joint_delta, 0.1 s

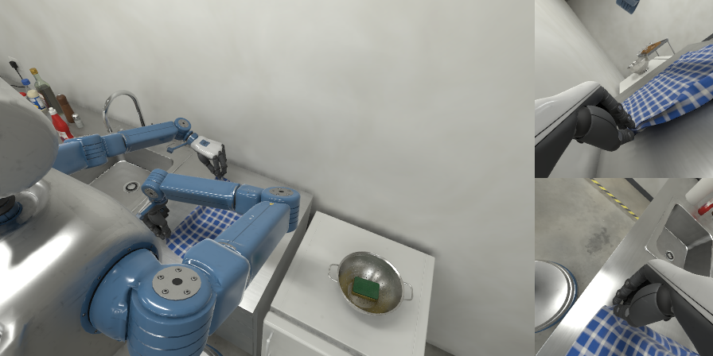R joints 63 4 -101 101 58 -70 11, 423 194 126, 0 -39 -92, 0 92 -39, 0, tips 26 57 177, 37 74 179, 10 66 177, -14 61 80, -31 60 72. L joints 53 30 -63 46 127 -71 -100, 807 189 122, -1 -40 -91, 0 92 -40, 0, tips 22 -51 178, 36 -69 178, 12 -71 179, -14 -61 79, -31 -59 72. Torso joints 637. Camera -10 -437 1149, 63 29 -72, 45 -89 3

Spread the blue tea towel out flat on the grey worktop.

R492472495465496498497500t499533485i492481492m496488492r500500500l501500500 L498486514442508467460500t503461484i493515493m495516491r500500500l501500500
